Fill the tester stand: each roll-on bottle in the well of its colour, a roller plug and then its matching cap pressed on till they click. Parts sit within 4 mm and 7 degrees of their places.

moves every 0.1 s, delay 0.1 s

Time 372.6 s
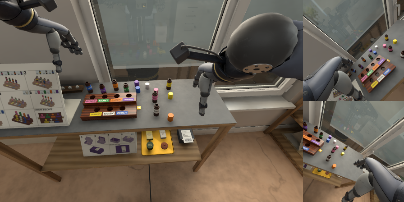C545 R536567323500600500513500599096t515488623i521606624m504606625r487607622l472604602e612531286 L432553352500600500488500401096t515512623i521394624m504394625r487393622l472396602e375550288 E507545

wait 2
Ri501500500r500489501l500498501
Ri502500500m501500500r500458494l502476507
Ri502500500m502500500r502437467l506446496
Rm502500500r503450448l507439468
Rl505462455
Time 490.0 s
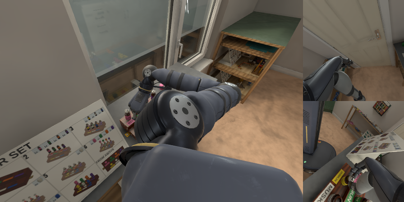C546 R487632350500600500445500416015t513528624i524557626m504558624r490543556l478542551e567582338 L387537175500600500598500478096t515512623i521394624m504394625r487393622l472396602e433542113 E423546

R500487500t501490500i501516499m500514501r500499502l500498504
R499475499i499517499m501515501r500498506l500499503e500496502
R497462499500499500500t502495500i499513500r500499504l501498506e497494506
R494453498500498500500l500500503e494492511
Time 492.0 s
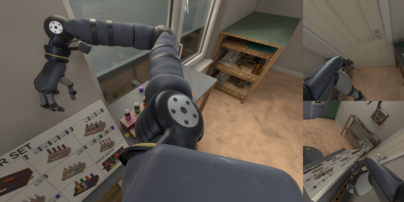C546 R424583328501600500459501409039t515520624i524574625m506574625r490540566l479539560e509547370 L387538175500600500598500478096t515512623i521394624m504394625r487393622l472396602e433542113 E423546

R455525485e458492494
R458529486e459496492
R460533487e459500490
R463537488500499501500e461504489
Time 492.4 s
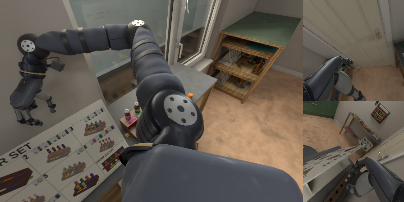C546 R403595320501600500459501409039t515520624i524574625m506574625r490540566l479539560e484542366 L387537175500600500598500478096t515512623i521394624m504394625r487393622l472396602e433542113 E423546

R467541489
R471545490
R476548492
R480550494e476521489
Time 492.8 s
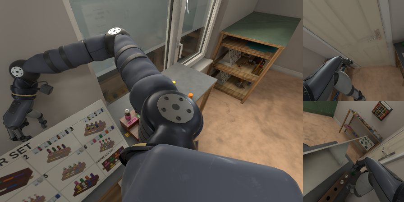C546 R391611315501600500460500408039t515520624i524574625m506574625r490540566l479539560e473546362 L387538175500600500598500478096t515512623i521394624m504394625r487393622l472396602e433542113 E423546

R484550496e478520489
R489549498e484521490
R494542499
R498532499
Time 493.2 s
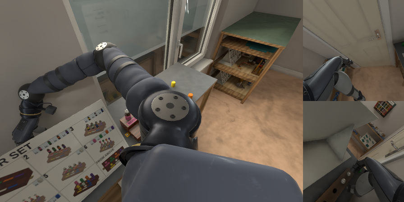C546 R385634313501600500460500408039t515520624i524574625m506574625r490540566l479539560e462558356 L387538175500600500598500478096t515512623i521394624m504394625r487393622l472396602e433542113 E423546

R500520500
R500511501
hold
R500501500
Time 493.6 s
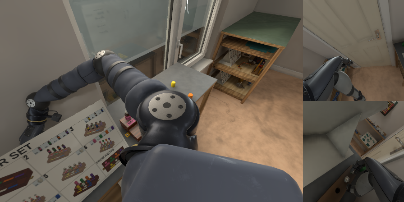C546 R385640313500600500460500408039t515520624i524574625m506574625r490540566l479539560e461562355 L387538175500600500598500478096t515512623i521394624m504394625r487393622l472396602e433542113 E423546

hold
hold
R500507500t500504500i500495500m501496500
R500515500
R501518500t500504500i500495500
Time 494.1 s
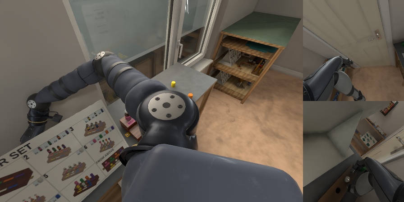C546 R384643313500600500460500408033t515522624i524570625m506571625r490540566l479539560e461564355 L387538175500600500598500478096t515512623i521394624m504394625r487393622l472396602e433542113 E423546

R500515500t500504500i500495500m500496500
R500510500i500495500m500496500
R500506500t500503500i500495500m500496500
Rt500503500i500495500m500496501
